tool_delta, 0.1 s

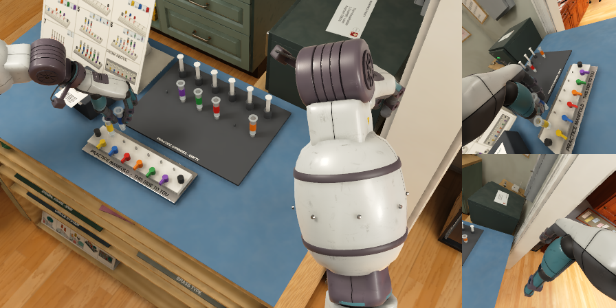R 200 697 545, 0 100 0, 76 0 65, 119, tips 21 -14 152, 30 130 154, 6 130 155. L -318 1056 862, 0 100 0, -95 0 -31, 6, tips 22 -46 153, 34 -73 154, 8 -72 154. Base. Camera 1189, -1 82 57, 100 2 0

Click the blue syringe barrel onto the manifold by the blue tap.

R500501501500500500500t500500500i500500500m500500500 L507508518499501500494t502482494i498510497m500508496 B500500500
